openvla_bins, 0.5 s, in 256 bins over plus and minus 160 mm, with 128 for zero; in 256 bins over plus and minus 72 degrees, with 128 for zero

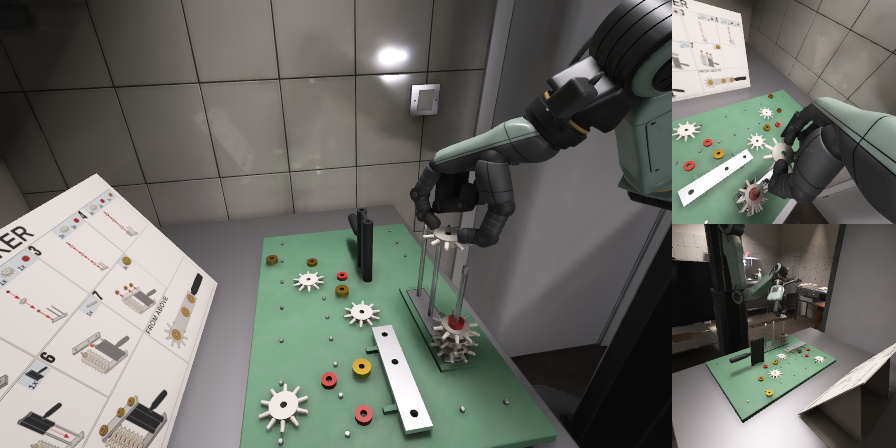R 151 17 425, -14 93 35, -58 -36 73, 16, tips 23 31 129, 23 80 131, 8 54 76, -13 52 67. Base. Camera 422, -4 -89 -46

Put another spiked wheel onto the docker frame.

133 129 128 128 128 128 2 128 128 128 128 128 128 128 128 128 128 128 128 128 128 128
